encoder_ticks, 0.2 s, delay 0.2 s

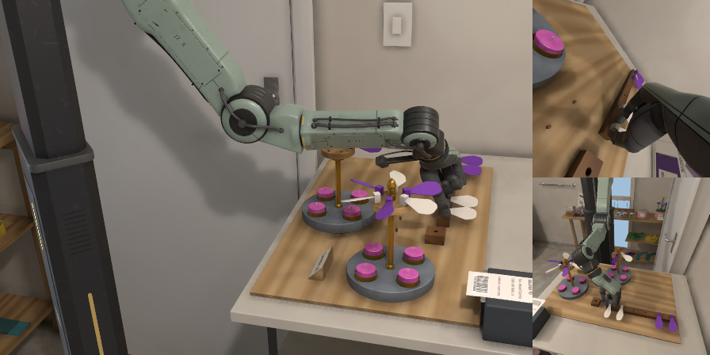R joints 39 28 64 36 -75 -94, 643 -307 903, 20 -21 -96, 70 71 0, 9, tips 19 36 149, 21 76 150, 8 52 89, -13 48 79. Torso joints 773. Base. Camera -270 -1365 1622, 38 83 -42, 90 -44 -6
2493,2372,2782,2461,1190,979,9,19,36,149,21,76,150,8,52,89,-13,48,79,773,0,0,2048

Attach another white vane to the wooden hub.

2493,2372,2779,2462,1192,978,2,19,42,149,21,71,150,8,52,89,-13,48,79,773,0,0,2048
